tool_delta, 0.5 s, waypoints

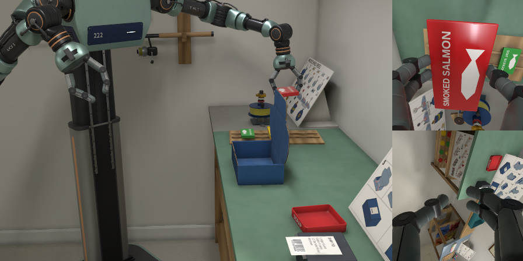R -269 276 1172, 55 82 -14, 82 -50 29, 25, tips 0 -22 146, 12 20 146, -12 20 146. L 370 434 1835, 13 99 -6, -99 13 2, 75, tips 0 48 145, 12 -44 146, -12 -44 147. Base. Camera 664, -1 31 95, 100 2 0

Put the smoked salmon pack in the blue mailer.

R499500500500500500501t500500500i500500500m500500500 L557663583504503496485t500485499i500512499m500512499 B500500500
